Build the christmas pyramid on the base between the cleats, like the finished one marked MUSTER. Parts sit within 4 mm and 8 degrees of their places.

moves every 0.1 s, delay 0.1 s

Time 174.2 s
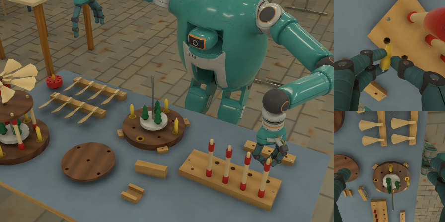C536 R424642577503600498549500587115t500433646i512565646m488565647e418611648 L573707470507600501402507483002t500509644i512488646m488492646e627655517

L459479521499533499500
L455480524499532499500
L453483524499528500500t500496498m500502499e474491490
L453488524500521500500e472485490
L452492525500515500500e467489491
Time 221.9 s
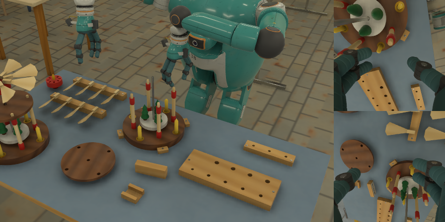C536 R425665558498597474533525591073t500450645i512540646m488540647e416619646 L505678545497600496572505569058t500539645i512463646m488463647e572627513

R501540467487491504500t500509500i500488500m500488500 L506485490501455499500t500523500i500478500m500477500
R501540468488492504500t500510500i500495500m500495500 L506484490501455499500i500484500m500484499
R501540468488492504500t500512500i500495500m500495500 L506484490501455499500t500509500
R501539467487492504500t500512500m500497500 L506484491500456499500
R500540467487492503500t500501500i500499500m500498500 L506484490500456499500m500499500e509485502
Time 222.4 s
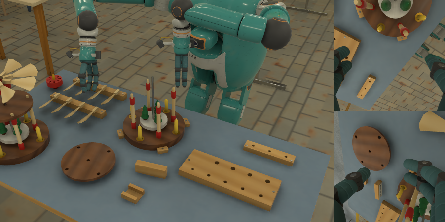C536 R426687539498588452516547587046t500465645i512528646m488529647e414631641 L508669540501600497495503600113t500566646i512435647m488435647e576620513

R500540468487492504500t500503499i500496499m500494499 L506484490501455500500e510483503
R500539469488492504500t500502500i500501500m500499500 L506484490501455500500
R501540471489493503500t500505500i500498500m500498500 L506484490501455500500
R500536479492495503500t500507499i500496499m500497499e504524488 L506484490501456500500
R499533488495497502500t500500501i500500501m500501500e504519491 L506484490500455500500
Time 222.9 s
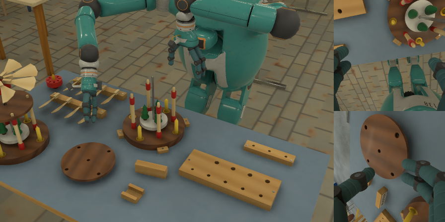C536 R427708522502576435501565576037t500471645i512525646m488525646e416647633 L512660535502600501421501562115t500567646i512434647m488435647e581612515

R499526494497499501500t500501500e503515495 L507484491500455499500
R499518498i500503501 L506483491501456500500
R500511500500500500500t500501500i500501500 L507485490501456500500
R500503500 L507485489500455500500e513487504
L507485489500455500500e513486507
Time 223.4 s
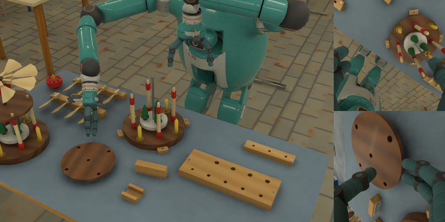C536 R426718519502573432498568573036t500473645i512526647m488526646e417654631 L515652529501600503402501481115t500567646i512434647m488435647e587606516

L507486489500456501500e513488505
L507489489500460500500e511490505
L506487491500465500500e510490505
L505493493500474500500
L503493495499482501500
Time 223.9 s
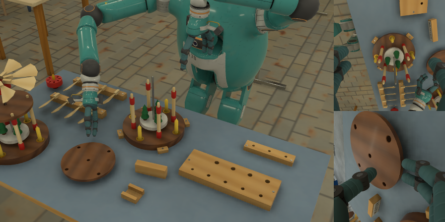C536 R426718519502573432498568573036t500473645i512526647m488526646e417654631 L519645524497600502441500419115t500567646i512434647m488435647e593600519

L501499497500491500500
hold
L500500500500500500500
hold
hold
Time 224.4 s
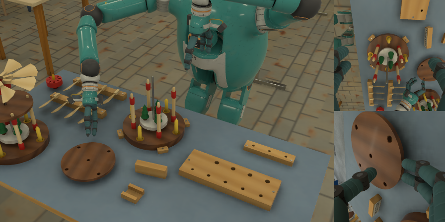C536 R426718519502573432498568573036t500473645i512526647m488526646e417654631 L520644523497600502451500413115t500567646i512434647m488435647e595599519

hold
hold
R501509498
R501517495
R502520494500499500500
R502516494
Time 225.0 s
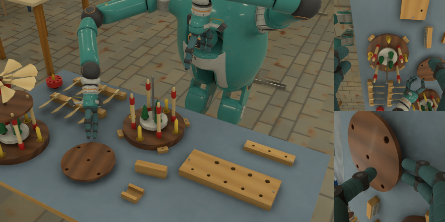C536 R427722518502573432498568573036t500473645i512526647m488526646e418656629 L520644523496600502451500413115t500567646i512434647m488435647e595599519

R502513495
R500508494
R500503491
R501500489499500500500
R500499491496500500500
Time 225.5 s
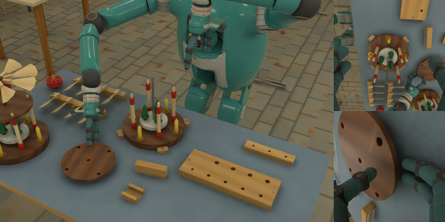C536 R427728514503573432498568573036t500473645i512526647m488526646e421660625 L520644523497600502451500413115t500567646i512434647m488435647e595599519

R500498494492500500500t500504500i500495500m500496500
R499497499482500500500t500505500
R500495502473500499500t500505500i500494500m500495500
R502495503470500499500t500505500i500501500m500495500
R501494500472500499500t500505500m500495500
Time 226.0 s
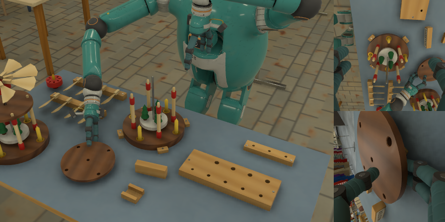C536 R427726512503553415498585553028t500477645i512522647m488523646e421670632 L520644523496600502451500413115t500567646i512434647m488435647e595599519

R499497500478500500500t500505500m500495500 L500500500
R499498499485500500500t500502499i500496499m500498499
R500499500492500500500t500508496i500489497m500493497
Rt500516493i500483495m500487495
R500500500t500520490i500481493m500483493
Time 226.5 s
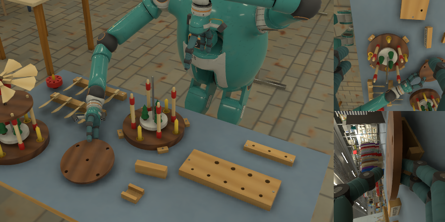C536 R427723511504521402499598521018t500484644i512520646m488518646e429690641 L520644523496600502451500413115t500567646i512434647m488435647e595599519

Rm500488495
Rt500515493i500484494m500487495
R500498500
R500493500496500500500t500515493
R500487500492500500500t500516492i500484494m500486495e504506503
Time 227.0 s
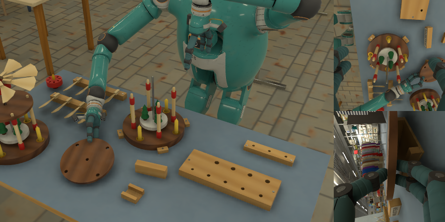C536 R427723511504521402499598521005t500491642i512514645m488512644e430690641 L520644523497600502451500413115t500567646i512434647m488435647e595599519

R501486500491500500500e504506503
R500483500490500499500e504505502
R500484500489500499500t500519490e504506501
R500484500489500500500e504505500
R500487500491500500500e504505500
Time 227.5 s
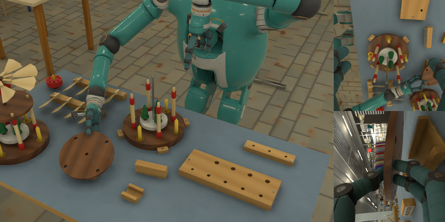C536 R427714511504503400500600503005t500489643i512512645m488511644e432693642 L520644523496600502451500413115t500567646i512434647m488435647e595599519

R500488500492500500500e503504500
R500494500e502503500
R500497500e501501500
R500498500499500500500
hold
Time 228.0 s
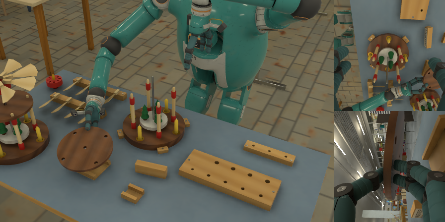C536 R427709511504493400500600493005t500489643i512512645m488511644e433694642 L520644523497600502451500413115t500567646i512434647m488435647e595599519

hold
R506489506498494500500
R512477512497487499500
R515468518497481499500t500520489i500486495m500487495
R519464523497477499500
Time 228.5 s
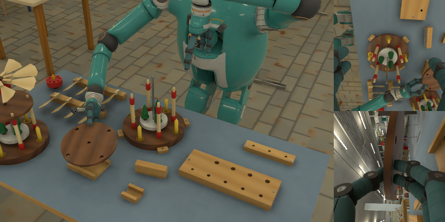C536 R430704514513491401501600491005t500489643i512512645m488511644e428688643 L520644523497600502451500413115t500567646i512434647m488435647e595599519

R521460525496475499500e475444500
R521460525496474499500e482448496
R521460524496474499500e488454493
R522461524496474499500e492461491
R522460524496474499500e495465489
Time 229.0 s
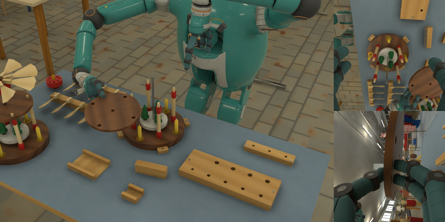C536 R442684528555485418508599487005t500490643i512513645m488511644e416660643 L520644523497600502451500413115t500567646i512434647m488435647e595599520

R523460524496474499500e498470488
R525464526496473499500e500474486
R528472528496473499500e502482486
R528487528496476499500e503491487
R524499524497481499500e503495487
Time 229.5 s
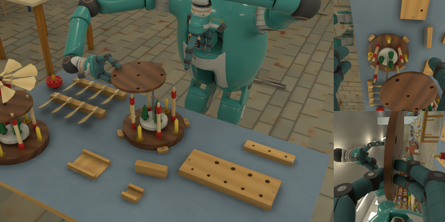C536 R456665543586480454516598487005t500490643i512513645m488511644e415645638 L520644523497600502451500413115t500567646i512434647m488435647e595599519

R516510516498488499500e502501489
R507513506499495500500e502506492
R502509501499498500500
hold
Rt500520488i500486495m500488496
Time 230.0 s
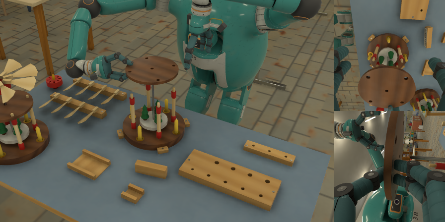C536 R463668551594478472519597487005t500490643i512513645m488511644e416645633 L519643523496600502451500413115t500567646i512434647m488435647e595599520

hold
hold
hold
R500505501501501500500
R501509501
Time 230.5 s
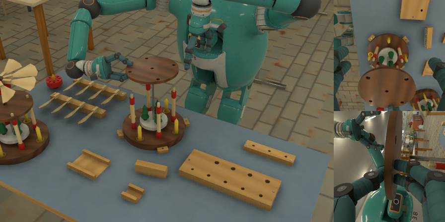C536 R463668551594478472519597487005t500490643i512513645m488511645e416646633 L520644523497600502451500413115t500567646i512434647m488435647e595599519

R501511501501501500500
R501509501501501500500e500500498
R501508501e501498496
R500508500e502500495
R500511499
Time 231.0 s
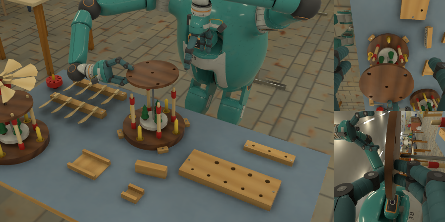C536 R464673551593479470518598489005t500490643i512513645m488511645e416646632 L520644523497600502451500413115t500567646i512434647m488435647e595599519

R500515500
R500519500
R500522500e504510491
R500521500e504507489
R501516500
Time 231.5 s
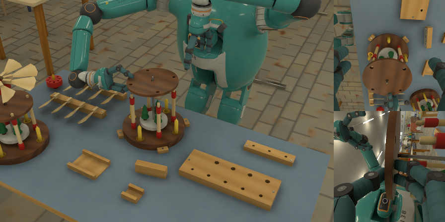C536 R464683551593479470518598489005t500490643i512513645m488511645e418651629 L519644523497600502451500413115t500567646i512434647m488435647e595599519

R501509500
R500503500
hold
hold
hold
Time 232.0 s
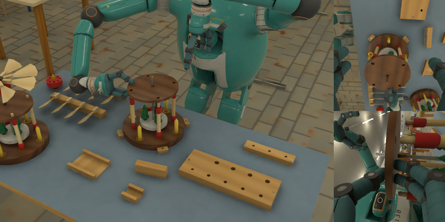C536 R464687551593479470518598489005t500490643i512513645m488511645e418653626 L520644523496600502451500413115t500567646i512434647m488435647e595599519

R500501500501499502500
R500502499501498503500e502493494
R500504499
R501505500
R500507500500500500500e502501496
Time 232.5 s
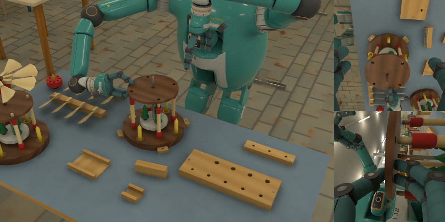C536 R464688551594482472515598490005t500490643i512513645m488511645e419651625 L520644523496600502451500413115t500567646i512434647m488435647e595599519

R499507500
R500509500
R501510500
hold
R500501500
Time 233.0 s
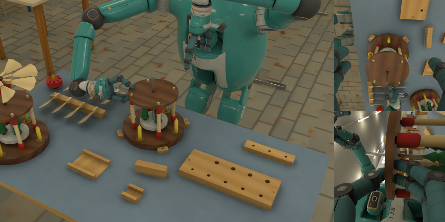C536 R464693551594483472515598490005t500490643i512513645m488511645e420654623 L520644523497600502451500413115t500567646i512434647m488435647e595599519

hold
hold
hold
Rt500516491i500490496m500490496
Rt500506498i500497499m500497499
